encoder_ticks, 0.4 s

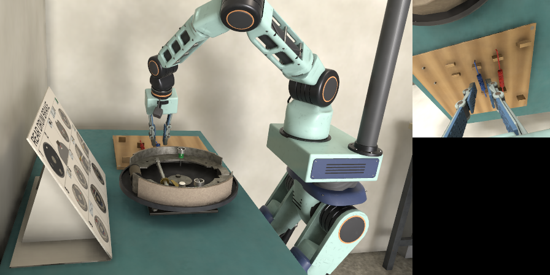R joints -28 55 -64 116 46 38 31, 419 -252 61, -7 -35 -93, 100 0 -7, 26. Torso joints 368. Base. Camera 631 1041 514, -26 -91 -32, -96 25 9
1724,2669,1316,3366,2572,2481,2396,26,368,0,0,2048

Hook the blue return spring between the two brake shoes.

1731,2670,1323,3366,2578,2472,2391,26,368,0,0,2048
